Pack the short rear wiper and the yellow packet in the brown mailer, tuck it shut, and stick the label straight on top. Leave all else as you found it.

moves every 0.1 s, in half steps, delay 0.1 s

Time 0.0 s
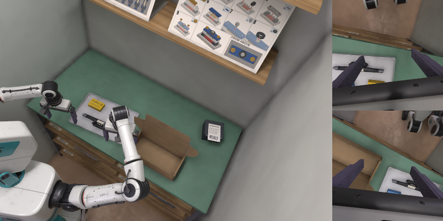C556 R489783380500600500401500516128e510733310 L408798415500600500401500515128e335743398

hold
R500496500 L500496500
R500486500e500486500 L500486500e500486500
R500470500e500470500 L500470500e500470500
R500458500e500460500 L500458500e500460500
R500450500e497454500 L500450500e501456498
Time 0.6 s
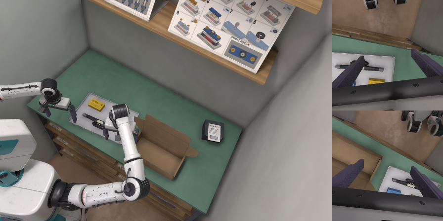C556 R489778380500600500401500516128e510729310 L408793415500600500401500515128e335740398

R500452500e497454500 L500452500e501456498
R500458500e500458500 L500458500e500458500
R500458500e500460500 L500458500e500458500
R500460500e500460500 L500460500e500460500
R500462500e500460500 L500462500e500460500
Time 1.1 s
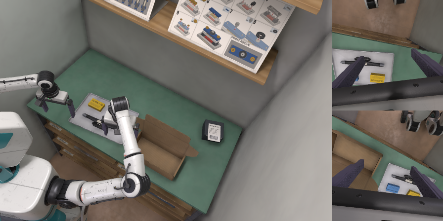C556 R489764380500600500401500516128e510715310 L408780415500600500401500515128e336726398

R500462500e500460500 L500462500e500460500
R500460500e500460500 L500460500e500460500
R500460500e500460500 L500460500e500460500
R500464500e503462500 L500466500e499462502
R500476500e506468499 L500476500e497468503
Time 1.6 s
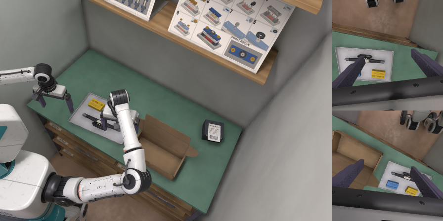C556 R489753380500600500401500516128e510704310 L408769415500600500401500515128e335715398

R500490500 Le499482502
L500498500
hold
hold
hold
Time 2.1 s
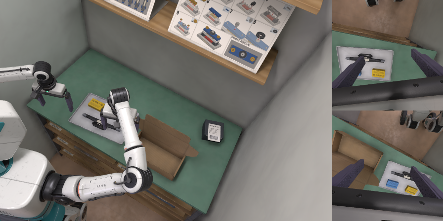C556 R489752380500600500401500516128e510702310 L408768415500600500401500515128e335712398

R489502501504498508500 L498494506504502501500
R473506504508496519493 L496488515512504504494
R452512505515492533500 L493478528521508509500
R433518507522486546488 L490468541528514513488
R423520510525484556500 L487458551537516514500
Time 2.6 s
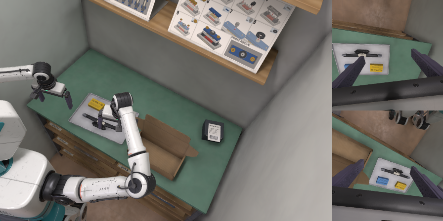C556 R481754381482598508402481510128e514708308 L406764419496599511402493520120e336710397

R418516509525486558486 L486452558542518515494
R417514508526486560500 L486450558543518517500
R418514509526484560494 L486448558545518518495
R420512507526484560500 L488448560545518518500
R421510506526484560495 L488448560545520518494e492468478
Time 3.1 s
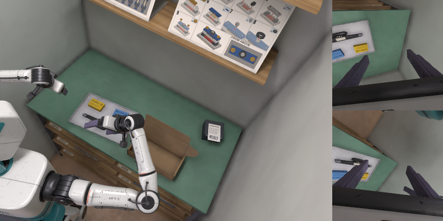C556 R456759384427564524432429483105e523748302 L402749437486583554410466529105e338700390

R425508504526486557500e481634495 L486446558543520517500
R429508502526486557494e463652504 L489444555543518517494
R436506503523486552500e447654519 L491452549537516514500
R448506501519488543500e426650528 L493458541531514512500
R452506500517490539495e400650535 L494462536530512511496
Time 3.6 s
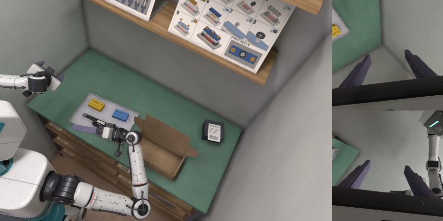C556 R438761384403515521477412458094e511787305 L400736451487555582422443526093e334694386

R456504501517490537500e378642543 L493468531527510508500
R460502502515492535500e356624549 L496472527522510508500
R462504500514492534497e335606552 L496474525519510508497
R463504498515490533500e318580557 L495474522519508508500
R463504498516490531500e311548563 L497474520519508508500
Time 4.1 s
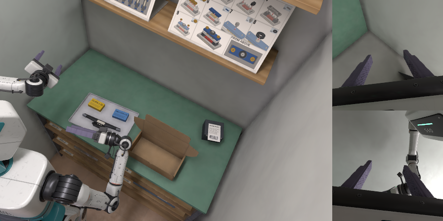C556 R426762384403479512511418444086e470819319 L398728458491535593429432519086e331692385

R472504500511494524500e350520549 L498480519516506505500
R483502499504496514500e411504531 L498488512510504503500
R494500498e461498517
R498500499502498501500e489498507 L500498500
hold
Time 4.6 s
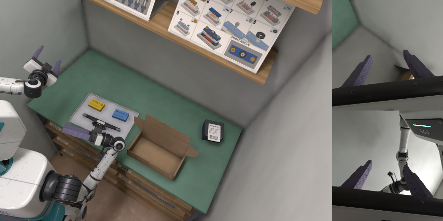C556 R422762384406466507523423440086e447822326 L398725461493527596432428516086e330692384

hold
hold
B500500497
B500500490
B500500482
R502500501 B500500474
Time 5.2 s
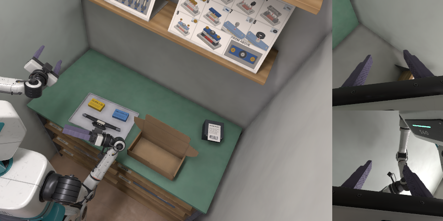C556 R423763384406466508523423440086e447822325 L400725461495527596432428516086e330692385

L503500500 B500500467
R501500498500502500500 B500500459
R501500498 L503500500 B500500452
B500500446
B500500441
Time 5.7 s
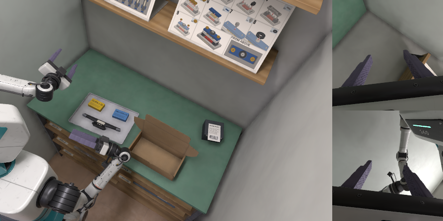C556 R433763377408466522513423437086e449822316 L421725457508527596435428526086e342692392

B500500435
L501500498 B500500430
R501500498 B500500426
L501500498500502500500 B500500424
B500500421
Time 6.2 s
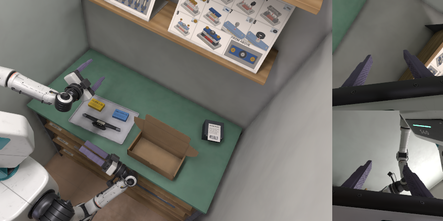C556 R452763361418466547495423436086e449822296 L462725441535527590445428543086e371692401

L500500500 B500500419
B500500418
B500500419
B500500420
B500500421
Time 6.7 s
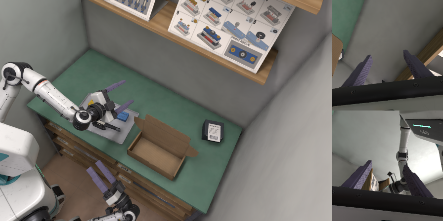C556 R465763337437466570476423441086e442822277 L500725410561527574461428558086e400692401

B500500423
B500500427
B500500431
B500500435
B500500440
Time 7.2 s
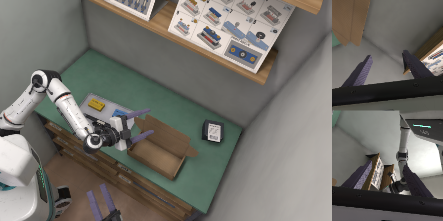C556 R470763316457466583461423449086e434822264 L522725377578527556477428566086e421692395

B500500446
L499500502 B500500453
B500500460
R500500503 L500500503 B500500467
B500500474
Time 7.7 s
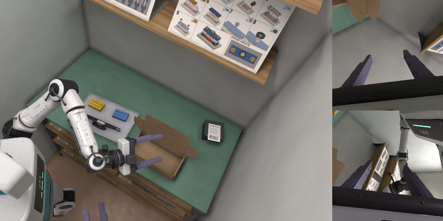C556 R470763299474466590452423457086e424822255 L533725349588527540491428569086e438692386

L500500503 B500500482
L499500504500498500500 B500500490
B503500497
L500500500500500500500 B512500501
R502500501 B526500501
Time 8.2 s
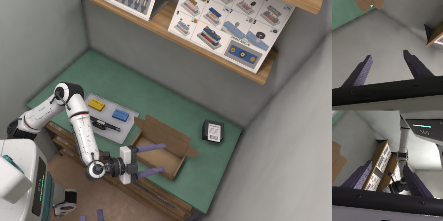C556 R470763294479466592449423460086e421822253 L536725340590527535494428570086e443692383

B540500500
B550500500
B556500501
R500500500500498500500 B559500501
B558500501
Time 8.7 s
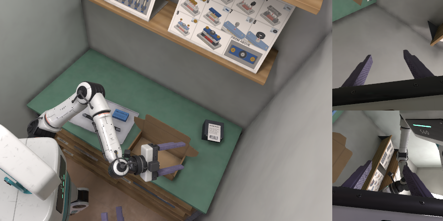C556 R495762298479466592450423460086e450822258 L561725345590527535494428570086e471692387

B554500500
B545500500
B533500500
B520500501
B507500502
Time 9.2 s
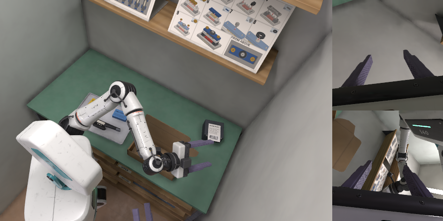C556 R520763302478466591450423460086e473822261 L586725349589528535494428570086e493692391

B499500508
B498500520
R500500503 B500500533
L502502504 B501500545
B501500554
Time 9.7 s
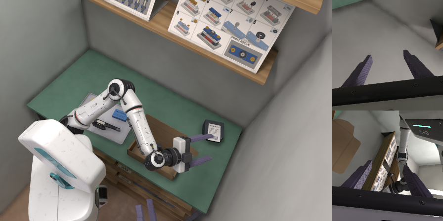C556 R521763309471466590453423456086e477822265 L583725360587527542489428569086e485692396

L497498503 B500500562
B500500569
B500500573
B500500575
B500500575
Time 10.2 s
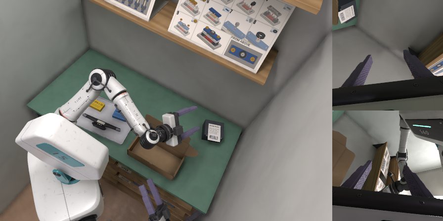C556 R520763331449466579466423445086e489822278 L567725397573527563472428564086e462692407

B500500572
B500500567
R500500500 B500500560
B500500552
B500500542
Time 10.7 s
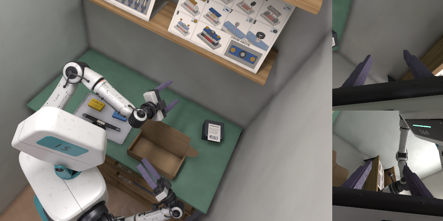C556 R513763350432466565480423439086e495822290 L544725425556527578458428556086e442692410

L501500498 B500500530
R501500498 B500500518
hold
R501500498 L503500497
R501500498
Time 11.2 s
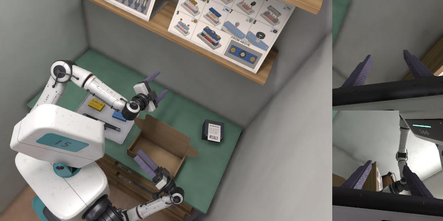C556 R509762358426466558486423437086e498822296 L532725436548527583452428551086e432692410

hold
hold
R506496502496502499500 L497506495504508501500
R512492504490506500500 L493512487509518502500
R524486509483512499500 L488520477513534503500
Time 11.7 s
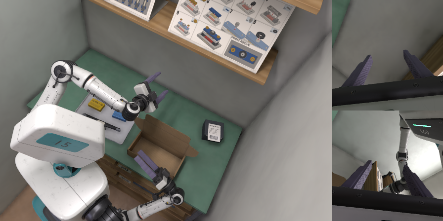C556 R511762358427468560485422439086e499821295 L532726434551526582455427551086e430692412

R534480515474518497500 L483530466519548505500
R545476518467524497500 L479536460523556506500e417514549
R552474516463526496500 L478540454525558507500
R554474515461528497500 L476542450525560507500
R556474517461528497500 L475544452523560506500
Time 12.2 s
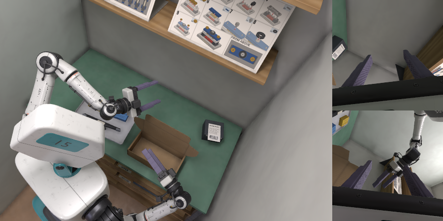C556 R522756362440491579473409469086e518817290 L527735424583515553484415550086e408698426

R555472518461526494500 L472544452523560506500
R554472515460526496500 L472542449525560507500e404562533
R557474512461528497500 L470544448525560507500e412564524
R558474511463528496500e589418495 L467544448525560507500e423570520
R555474511461528494500e587402488 L465546451525560507500e435574517
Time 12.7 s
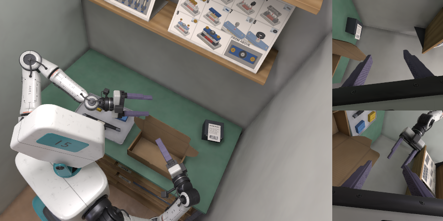C556 R537749366462526589466407513086e545798286 L519747409599515503513405529086e384716435

R555472511460528496500e583386470 L464548453525560507500
R556472507461528497500e572376471 L461550456525560507500
R557474505463528496500e558374479 L458552463528560507500
R556478507461528497500e543374491 L450554473531558507500
R557480505461528497495e529382503 L447554480532556508500
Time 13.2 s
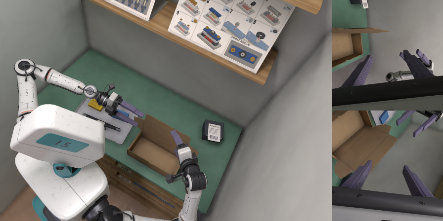C556 R553741368487560579472422555086e563764281 L507760397585527455526404492086e376733438

R556490504463528498500e516396515 L441556494537552509500
R553502507463530501490e508412522 L437562508542550508500
R552520509463530504500e502428527 L431566529548544508500e510496500
R550536512464530507481e497442526 L425568545552540506500e488490496
R547554515467530512500e497456520 L423566554553538504500e485488493
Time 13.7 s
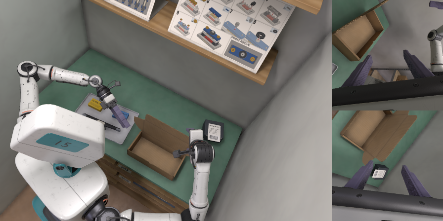C556 R568742370504585552493448585067e565741287 L490777400556555438518419444086e376733438

R544568515470530515492e496466515 L425566558553538504500e485492493
R542576515473528514500e495470516 L427566559553538504500e482496493
R539578516475528516492e494474526 L426566561553536504500e476498491
R535576518476528514500e493488541 L424566562556536504500e470502489
R534572515476528514494 L426564564556536504500e472506487
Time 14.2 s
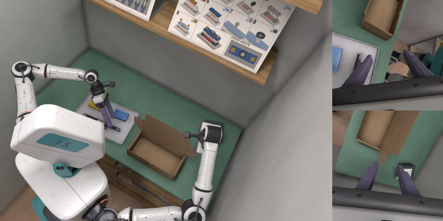C556 R580762374501597525524475594051e564733295 L469796416535583457493457410086e369733435

R530566514477524512500 L430562562553536504500
R526558513480520509496 L435560558547534505500
R520546511484516507500 L451556545536526503500
R517534508488512506500 L468552531524516502500
R513524506492508504500 L483542515513508503500
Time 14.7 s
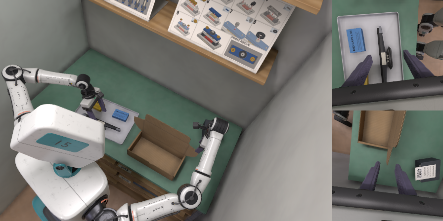C556 R587777377494600507544497590041e560735310 L452812431525596487465497406086e361738432

R507514503496506502500 L495526503
L501512498
L500504500500500500500
R500500500 L500500500
hold
